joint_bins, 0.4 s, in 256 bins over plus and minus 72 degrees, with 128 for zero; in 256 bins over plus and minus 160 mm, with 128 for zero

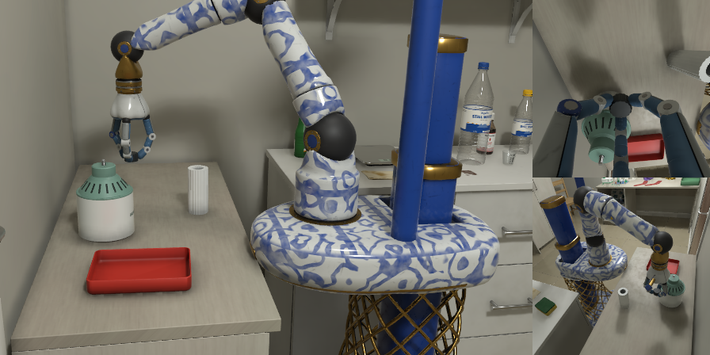R joints 60 32 45 94 -24 65 -148, 482 -222 939, 0 0 -100, -75 66 0, 26, tips 0 -22 146, 18 10 146, -18 10 146. Torso joints 465. Camera 434 1185 1310, -19 -94 -29, -98 19 3

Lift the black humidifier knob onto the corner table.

128 131 118 133 128 117 149 20 128 128 128 128 128 128 128 128 128 128
